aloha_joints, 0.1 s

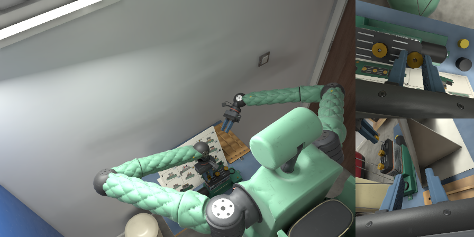R joints 55 59 -80 103 -48 61 -57, 635 -207 203, -30 81 -50, 87 2 -50, 35. L joints 79 37 -111 129 -98 73 92, 444 55 180, -28 0 -96, 0 100 0, 25. Torso joints 896. Base. Camera -205 496 1636, 58 -28 -76, -53 -84 -10
[1.385, 0.638, -1.933, 2.244, -1.712, 1.281, 1.610, 0.23, 0.968, 1.036, -1.394, 1.800, -0.841, 1.068, -0.993, 0.32, 0.896, 0.000, 0.000, 0.000]

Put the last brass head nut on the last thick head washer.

[1.379, 0.636, -1.939, 2.235, -1.720, 1.274, 1.608, 0.18, 0.967, 1.035, -1.395, 1.798, -0.841, 1.067, -0.996, 0.32, 0.897, 0.000, 0.000, 0.000]
